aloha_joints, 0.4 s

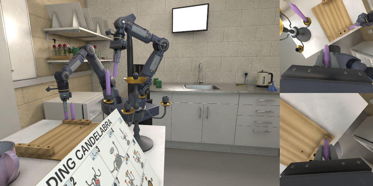R joints -31 42 -17 88 -9 57 38, 500 -76 1007, 0 0 -100, -26 -97 0, 21. L joints 6 -19 30 92 -13 100 18, 273 205 1323, 20 -1 -98, 0 -100 1, 20. Torso joints 572. Base. Camera 904 1024 1330, -70 -69 -20, -70 72 -1
[0.106, -0.328, 0.526, 1.613, -0.234, 1.752, 0.320, 0.18, -0.539, 0.738, -0.304, 1.536, -0.154, 1.001, 0.655, 0.19, 0.572, 0.000, 0.000, 0.000]

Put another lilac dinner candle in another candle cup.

[0.112, -0.336, 0.506, 1.618, -0.237, 1.748, 0.311, 0.00, -0.545, 0.728, -0.304, 1.530, -0.154, 1.018, 0.656, 0.00, 0.572, 0.000, 0.000, 0.000]
